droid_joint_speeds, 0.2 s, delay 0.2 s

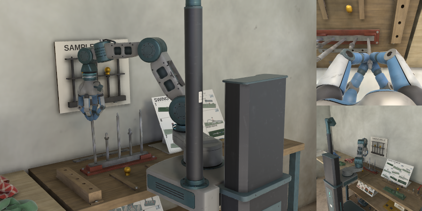R joints 23 -53 22 79 0 78 -10, 578 144 246, 0 0 -100, 77 64 0, 5, tips 0 -12 156, 14 0 157, 0 12 157, -10 0 157. Torso joints 590. Base. Camera -860 964 600, 76 -63 -19, -64 -77 -2

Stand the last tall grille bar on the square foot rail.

[0.06, -0.05, 0.02, 0.14, 0.00, -0.16, -0.01, 1.00, 0.000, 0.000, 0.000, 0.000, 0.000, 0.000, 0.005, 0.000, 0.002, 0.000, 0.000, 0.000, 0.000, 0.000, 0.000, 0.00]
